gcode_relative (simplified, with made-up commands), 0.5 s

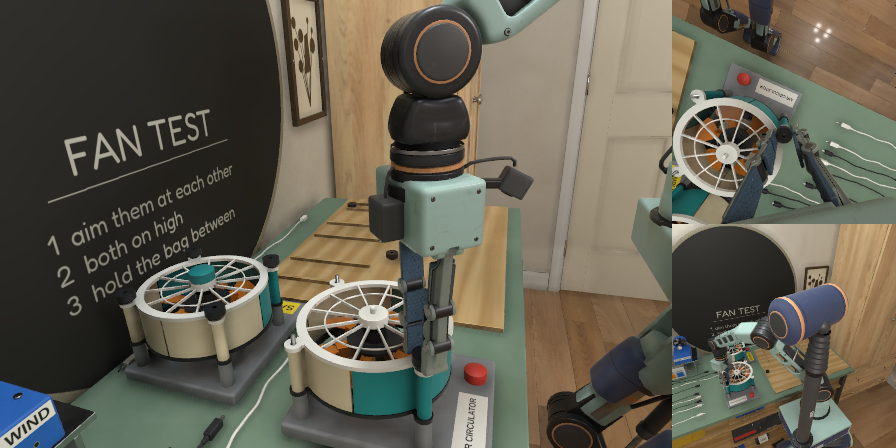R 384 367 159, 0 0 -100, -63 78 0, 26. Base. Camera 322 748 442, 35 -87 -36, -94 -35 -6

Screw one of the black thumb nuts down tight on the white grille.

G91 G1 X0.3 Y-0.1 Z-0.2 A0.0 B-0.1 C2.8 S39.4
